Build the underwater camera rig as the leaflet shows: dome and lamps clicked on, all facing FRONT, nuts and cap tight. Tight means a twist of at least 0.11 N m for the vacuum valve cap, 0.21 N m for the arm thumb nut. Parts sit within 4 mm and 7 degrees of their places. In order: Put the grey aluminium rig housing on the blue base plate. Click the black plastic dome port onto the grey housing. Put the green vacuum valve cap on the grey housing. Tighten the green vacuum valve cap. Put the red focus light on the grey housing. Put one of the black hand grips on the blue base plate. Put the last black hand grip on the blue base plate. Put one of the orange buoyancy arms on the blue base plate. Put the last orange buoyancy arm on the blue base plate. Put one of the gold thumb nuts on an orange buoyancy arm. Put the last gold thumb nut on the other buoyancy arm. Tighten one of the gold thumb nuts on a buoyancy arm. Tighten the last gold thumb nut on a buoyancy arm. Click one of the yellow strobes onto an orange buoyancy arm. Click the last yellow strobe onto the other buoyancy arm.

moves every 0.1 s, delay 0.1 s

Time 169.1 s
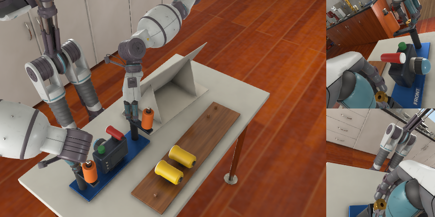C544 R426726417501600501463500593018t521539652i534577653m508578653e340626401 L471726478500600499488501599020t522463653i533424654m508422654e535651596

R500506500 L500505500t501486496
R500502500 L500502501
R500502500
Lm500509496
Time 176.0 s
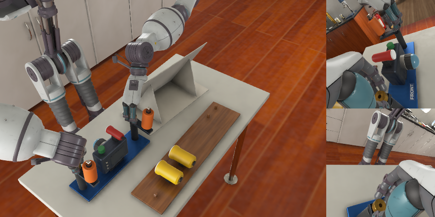C544 R426728418500600499490501600020t521537653i533578654m509575653e335626402 L472728478501600500517500599019t522461652i533423654m508421654e534656601

R499499501501534499500t505532488i498485495m499487495 L500500500500534501500t502471489i499514496m500515494e511456476
R499499501500532499500t505530489m500488495 L500500500501532501500i499513496m499514494
R499499501500532499500t505529490i498486496m500489496 L500500499501531501500t502473490
R499500501500533499500t504526491i498488496m500491496 L500500499501533501500t502474491i498511497m499513495e497504482
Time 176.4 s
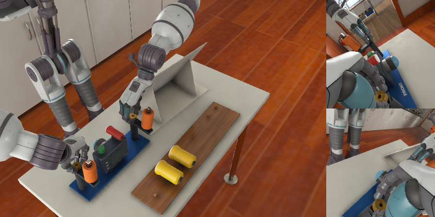C544 R426729418500600500532500595018t520538652i534578654m508575653e322625405 L472728478501600500555500583018t522461652i533423654m509421654e538639593

R499500502500534499500t504523493i498489497m499492497 L499500499501534501500t501476492i498510497m500512495e492527486
R499500502500534499500t504520494i498491497m499493497 L499500499500534501500t501479493i498509497m500511496e488540487
R499500501500533499500t504518495i498492498m499494498 L499500500500533500500t501480493i498508497m500510496e488534482
R499500501500532499500t504517495m500495498 L498500500501533500500t501481494
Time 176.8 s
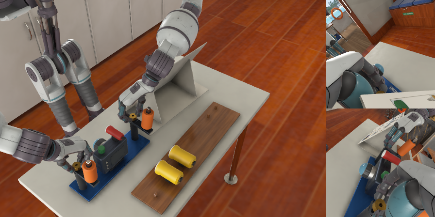C544 R426729418499600500575501566018t520538653i534578654m508575653e310623409 L472728478500600500589500545019t522461653i534424654m509421654e535647587

R499500501499531499500 L498500499501532500500i499507498m500510497
R500500501499529499500t504518495 L498500499501529500500t501480494i499508498m500510496
R500500501500525499500i499491497m500494498 L498500500501525499500t501478493i499509497m499510496
R500500501500515499500t504520494i499490497 L498500500501516499500i499508497m499510496
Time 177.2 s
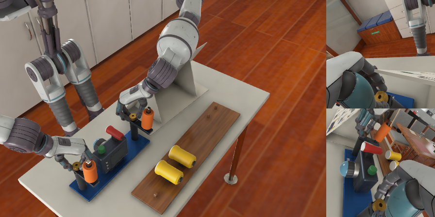C544 R426728418499600500596501529019t521537653i533579654m509575653e302622413 L472728478500600499600501504019t522462653i533424654m509421654e532652577

Lt501479493
R501500502499501499500 Li499507498
hold
Lt501477493i498508498m500510496
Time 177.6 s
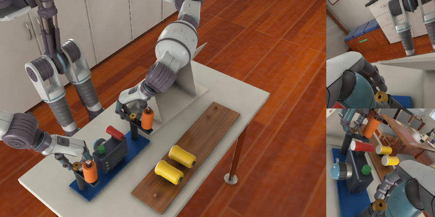C544 R426728418500600500599500515019t521538653i534578654m509575653e300622414 L472728478500600500599500490019t522462653i534424653m508422654e531652573

Rt504519495i498491497
R501500501500499500500t502510498i499496499m500497499 Lt500488497i499504499m500505498
R501500501500498500500t500501500i501500500m500499500 L498500500500499500500t500500499i501500500m499500500
R500500501500497500500t500499500i500501500m500501500 L499500500500498500500t500501500i501499500
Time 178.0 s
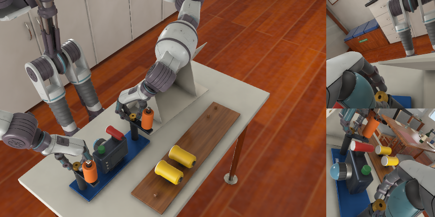C544 R426728418501600500599499516019t521537653i533578654m509575654e300622414 L472728478500600500600500490020t521463653i533424654m509422654e531652573

R500500501500497500500i500501500 L499500500500498500500m500499500e501498502
R500501501500493500500m500502500 L499500500500493500500t500499500i500499500m500499500e503497506
R500500501500484501500t500499500i500501500 L499500500500484500500t501500500i500498500m501498500
R500500501500476501500t500497500i500503500m500503500e516499492 L500501501500476501500t500501500i500497500m500497500
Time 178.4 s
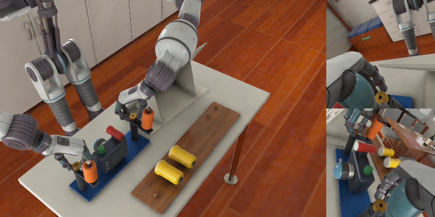C544 R426729418501600500597499523023t520535653i534580654m509577654e300622414 L472728477501600500600499498023t521465653i534422654m508420654e531651574

R501499501500470500500m500503500 L500500501500470501500m500498500
R501500500500467500500t500499500i500501500 L500499501499467500500t500501499e506497532
R500501500500465500500 L500499501499465500500
R501500499500463501500 L500499501499464500500
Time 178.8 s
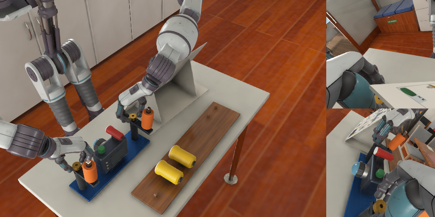C544 R426728418501600499579500561028t520533653i534582654m508580654e307622410 L472728478501600501592499538027t521467653i534420654m508418654e534651584

R500501500501462501500 L499501501499462501500e503503531
R501500500501462501500t501500500m500502500 L499500500499462501500t500500501i500499500e495524534
R500501500500463502500i500501500 L500499500499462500500i500498500m501499500e489538534
R501500500499462502500 L500500501499462500500
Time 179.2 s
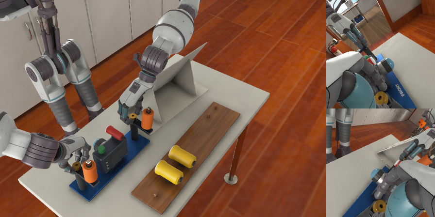C544 R426728418502600500538499592028t521533653i534582654m508581654e319624406 L471728478500600502561499579028t521467653i534419654m508418654e534653596

R501500500499461502500 L500499500498461499500
R501500499500460501500e541501491 L500500500499460499500
R500501499499464502500 L500500499499463499500
R500501499499470502500 L500500499499469499500t500501500i499499500
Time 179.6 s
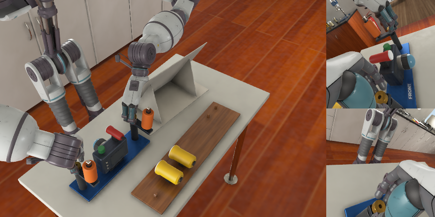C544 R426728418502600501485500599030t522532653i534583654m508582654e333626402 L472728478499600501511499599029t521467653i534418654m509417654e529667604

R500501500499480502500 L500499500499480499500
hold
Rm501501500
hold
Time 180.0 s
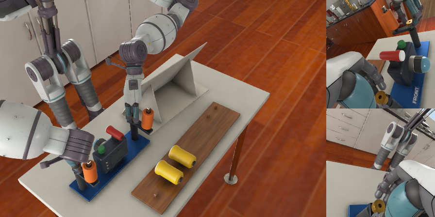C544 R426728418501600500462500593029t521533653i534583654m509582654e341626401 L472728478499600500488500599030t521467653i533417654m509417654e525675605

hold
R500501499500501500500t500502500i500498500m500498500 Lt500497500m500502500
R500501499500502500500t500505500i500496500m500496500 L500501500500502499500t500495500i500503500m500504500
R499501500500503500500i500496500
Rt500504500i500496500m500496500 L500500500500503500500t500496500m500504500
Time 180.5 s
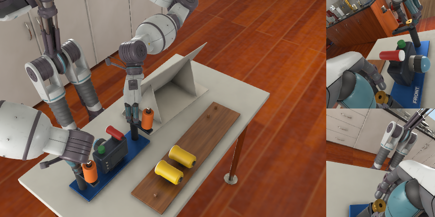C544 R426729418500600500464500593026t522534653i534581654m509581654e341626401 L472728478500600500489500599027t521465653i533417654m509419654e525675605

R500500500500502500500t501506498i499498499m499498499 L500500500t500501500i500503500m500499500
R500500500500504500500t502521494i498492498m499493497 L500500500500504500500i500503501
R500500500500512500500t504533487i498486495m499487494 L500501500500511500500
R500500501500520500500t504533488i498485495e482497503 L500500500500521500500t501488497i500502499m500506498
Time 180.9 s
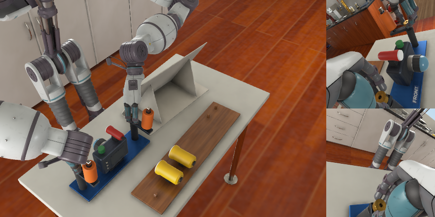C544 R426729418500600500468500595020t521537653i533578654m509578653e340626401 L472728478500600500493500600024t521465653i533421654m509420654e525674605

R499500502500530500500i498484495m499487495 L500500501500530500500t502480494i499506497m499510497
R499499502500536499500t504531489 L500499501500536500500t502474492i499508496m499513496
R499500502500539499500t504529489i498486495m500490496 L500499500500539501500t502473491i499509497m499513495
R500500501500539499500t504526491i498488496m500492497e463495509 L500499499501538501500t501471489i499511496m499515494e515464478
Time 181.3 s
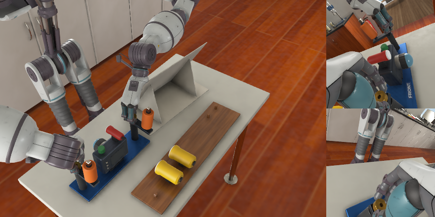C544 R426729418500600499504501600017t521538653i534577654m508575653e331626403 L472729478502600500530500595019t523461653i533423653m509421654e530664604

R500500501500538499500t503521493i498491497m500495498 L501499499501537501500t502469488i498512496m499516493
R500500501500538499500t503518495i498493498m500496499 L500499499501538501500t501470489i498511497m500515494
R500500501500539498500t503516495i498494498m500497499 L500499499501540501500t500472490i498510497m500514494
R500500501500539498500t503516496 L500499499501539501500t500473491m500513495e498498467
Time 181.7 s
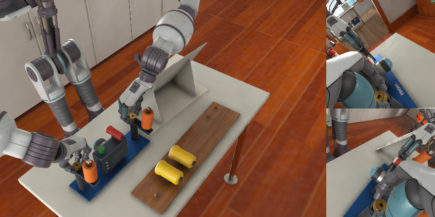C544 R426729418499600499554501584018t520538653i534577654m508576653e317624406 L472729478501600500574499567018t523461653i533423653m508422654e534654595

R500500501500536498500t503515496 L499499499501536501500t500476491i499508497m499512495
R500500501500533499500t503516496i499492498 L499499499501533501500t499478493i499507498m500511496
R500500501500531499500t503518495 L499499499501531500500t499480493i499506498m500510496
R500500501500529499500m500495499 L498499499501529500500t498481494i499506498e494497468
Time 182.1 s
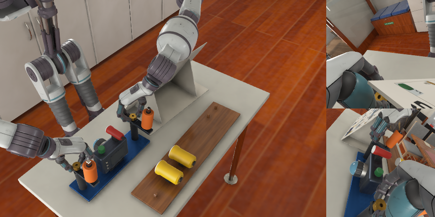C544 R426729418499600500588501547019t521538653i534577654m508576653e305623411 L472729478500600499597500523018t523461653i533423653m508421654e533654584

R500500501500524498500 L498499499501525500500i499505498
R501500501500515499500t503517495m500496498 L498499499501515500500
R501500501t503516495m500496498
Rt503514496i498493498m500497499 Lt498479493
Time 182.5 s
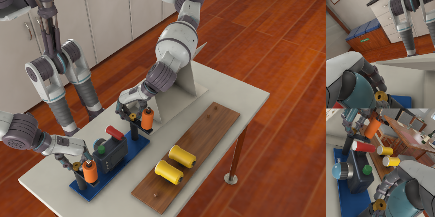C544 R426729418500600500599500516018t520538653i534577654m508576654e300622414 L472729478500600500600500491019t523462653i533423653m509421654e531654574

hold
Li499506498
Rt501507498i500497499m500498499 Lt499490497i500503499m500505498
R501500500500498499500t500500499i501500500m500500499 L498499500500499500500t500501500i500499500m500501500
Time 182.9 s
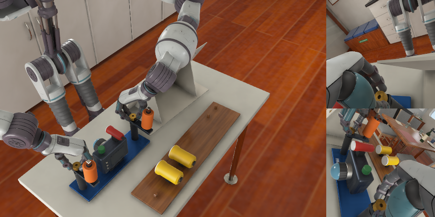C544 R426729418500600500599500515019t520538653i534577654m508577653e300622414 L472729478500600500599500490019t523462653i533423653m509421654e531653573

R501500500500497499500t500499500m500501500 L498499500500498500500m500499500
R500500501500497500500i500501500 L499499500500498500500i500499500
R500500500500492501500t500500501i499502500m500502500 L499500500500492500500t500499500i500499500m500498500
R500500500500484501500t500499500i499502500m500502500 L499500500500483500500t500500499i500498500m500498500
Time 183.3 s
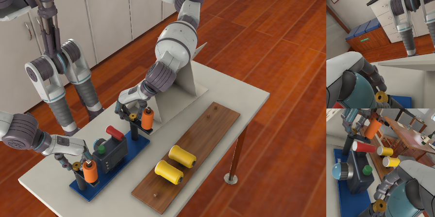C544 R426728418501600500598500519022t520535653i535578654m508578653e300622414 L472728478500600500600500493023t523465653i533422653m509420654e531653574

R500500500500476500500t500497500i500503500m500504500e514498493 L500500500500475500500t500501499i500498500m500498500e506499524
R500500501500471500500m500504500 L500500500499471500500i500499500
R501499500500468500500 L500499501499469500500i500501500
R501500500500465500500t501500500i500502500 L500500501499466501500i500501500e505497532
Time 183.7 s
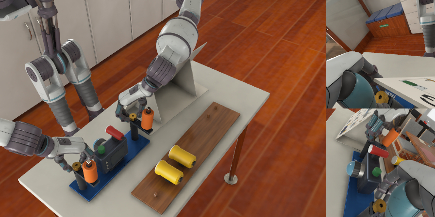C544 R426728418501600499586500551028t520533653i534581654m508582653e305622411 L472728477501600500596499527027t523466653i533420653m509418654e533653582

R501500499500463500500m500500501 L501500501499462501500t500499500
R500500499500461501500m501500501 L500500500499460500500e501506533
R500502500501460502500m501501501 L498500501499461500500e492531536
R500501500500461502500 L499500500498461500500e487541534
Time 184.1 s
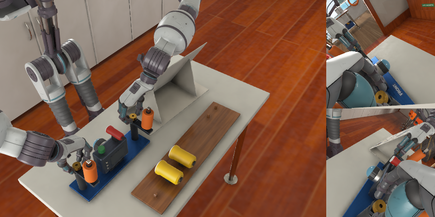C544 R426728418502600499555500584029t521533653i534583654m509582654e316623407 L472728478501600501574499567026t523466653i533421653m509418654e534653594

R501500500500461502500 L501499500498460500500t500501500
R501499499499460502500e541501490 L501499500499460500500
R501500500499460502500 L500499500499460499500
R500500499499465502500 L500500500499465499500
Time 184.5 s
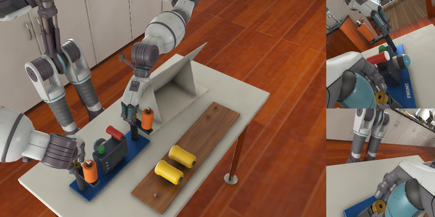C544 R426728418502600500496500600030t521532653i534583654m509583654e331625402 L472728478499600501522499597027t523467653i533421653m509418654e529667604

R500501500500472502500e528500496 L500499499499471499500
R500500499499483501500 L500499499499482499500i500499500
R500500499499493501500
Li500498500m500499500
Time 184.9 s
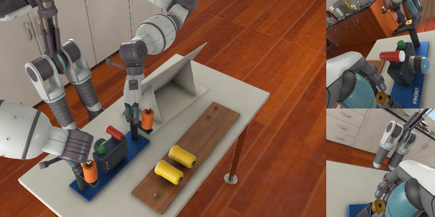C544 R426728418502600500463501593030t521532653i534583654m509583654e341625401 L472728478499600500488500599027t523467653i533421653m509418654e524677605

Lt499500500i500498501
Li500497501
Rt500503500i500497500m500497500 Lt499498500i501500501m500503500
R500501500500501500500t500505500i500496500m500495500 L500501500500501500500t499496500i501503500m500504500
R500501500500502500500t500505500i500496500 L500501500500502500500i500504500m500504500
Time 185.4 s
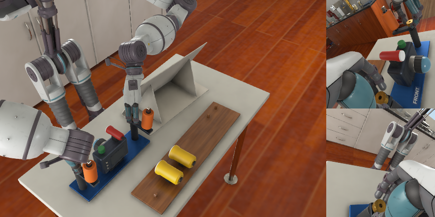C544 R426728418501600500463500593028t521534653i534582654m509582654e342625401 L472728478500600500488500599027t522466653i534418654m509419654e523677605

R499500500500503500500t500502500i499500500m500499500 L500501500500503500500t500501500i500504500m500503500
R499500500500503500500t501513497i499495499m499496498 L500500500500503500500t501491498i499504499m500504498
R500500500500503500500t503526491i498489496m499490495 Lt502478493i499509497m499510496
R500500500500506500500t504533488i498486495m499486494 L500500501500506500500t503468489i498513495m499514494
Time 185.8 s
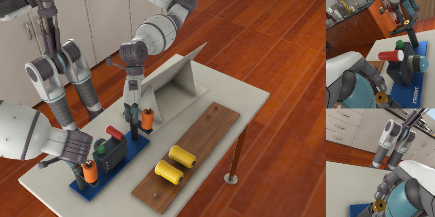C544 R426729418501600500467500594021t521536653i533578654m509579654e341625401 L472728478500600500492500600021t522464653i533423654m509421654e524677605

R499500501500514500500t504530489m499488495 L500500500500515500500t503468488m499514494
R499499501500524500500t504530489i498486496m499488496 L500500500500525500500t503466487i498514495m500515493
R499499501500533500500t504529489e471497505 L500500500500533500500t503468487i498513495
R499500501500538499500t504528490i498487496m500490496 L500500500500538500500t503469488m500514494
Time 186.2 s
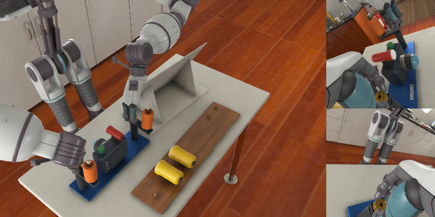C544 R426729417500600499490501599018t520538653i534577654m508576653e336626401 L472729478501600500516500599018t522461652i534424653m508422653e526672606

R499500501500539499500t504525492i498489497m500492497 L500500499501539500500t503472489i498511496m499513494
R499500501501539499500t503521493i498490497m500493497 L500500499501539501500t502474491i498510497m499512495e513468476
R500500501501540499500t503518495i498493498m500495499 L500500499501539501500t502477492i498508497m500511495
R500500501500541499500t504515496i498494498m501496499 L500500499500540501500t502478493m500510496
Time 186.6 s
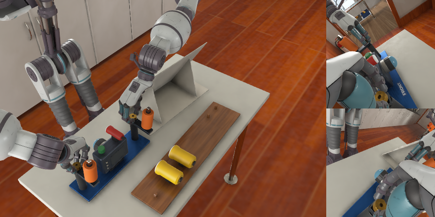C544 R426729418499600500542501591018t519538653i534577654m508576653e323625405 L472729478501600500564499576018t522461652i534424653m508422653e532659599

R500500501500541499500t504514496m501497499 L499500499500541501500t501479493i498508497m500509496
R500500501500538498500t504513497i499495499e469492512 L499500499501538501500t501480493
R499500501499534498500m500497499 L499500499501535501500t501479493m500510496
R500500501499532499500t503515496i499494498m500496499 L499500499501532500500t501475491i498510497m500512495e495497466
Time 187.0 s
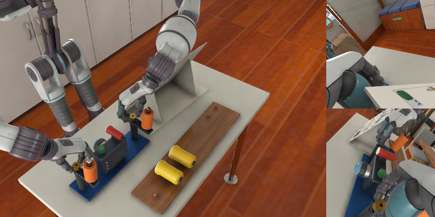C544 R426729418499600500580501560019t520537653i534577654m509576653e309623409 L472729478501600499592500538018t522462652i533424653m508422653e532656588

R500500501500530499500 L499500499501530500500t501472490i498511497m500513495
R500500501500527499500t503514496m500497499 L499500499501527499500t502471489i498512496
R500500501500519499500 L498500500501519500500t501472490
Rt503515496 Lt501473490i499511496
